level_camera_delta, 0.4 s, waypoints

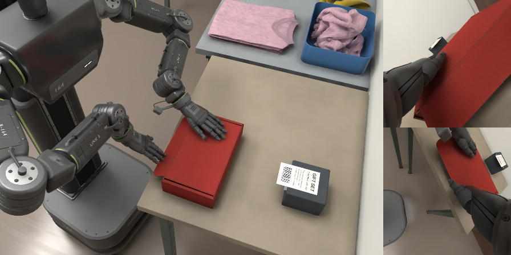R -180 920 624, -30 95 -4, 95 30 10, 24, tips 47 88 62, 22 118 85, 3 131 83, -15 121 82, -34 103 71. L 28 951 721, 22 97 -15, -79 26 56, 26, tips 46 -87 62, 22 -122 80, 6 -131 83, -15 -123 81, -33 -103 72. Base. Camera 1760, 0 79 62, 100 0 0

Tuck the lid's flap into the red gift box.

R490492505499496508499t501499500i500502496m501497503r500500500l500500500 L508473491507501512494t501500500i502506506m499506507r502502503l500500500 B500500500
